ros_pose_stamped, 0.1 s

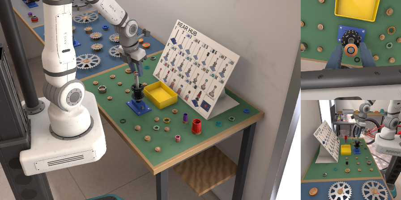R 358 185 190, 15 9 -98, 53 -85 1, 35. Camera 106 -1068 1023, 19 77 -61, 97 -26 -3
pose: {position: {x: 0.3583, y: 0.1847, z: 0.1903}, orientation: {x: -0.958, y: -0.274, z: -0.085, w: 0.021}}
gripper: {position: 0.0346}

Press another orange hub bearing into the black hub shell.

pose: {position: {x: 0.3585, y: 0.1848, z: 0.1897}, orientation: {x: -0.958, y: -0.274, z: -0.086, w: 0.021}}
gripper: {position: 0.0419}
